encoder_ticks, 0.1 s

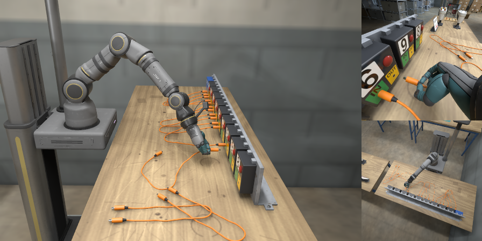R joints -3 42 -31 94 6 14 89, 587 -230 900, 58 17 -79, -5 -97 -25, 0, tips 15 31 90, 16 47 91, 5 37 55. Torso joints 540. Base. Camera 444 -1153 1422, 3 92 -40, 100 -3 3
2015,2524,1695,3115,2117,2210,3056,0,15,31,90,16,47,91,5,37,55,540,0,0,2048

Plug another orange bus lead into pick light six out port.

2015,2549,1700,3083,2080,2224,3117,0,15,35,89,16,44,90,5,37,56,541,0,0,2048
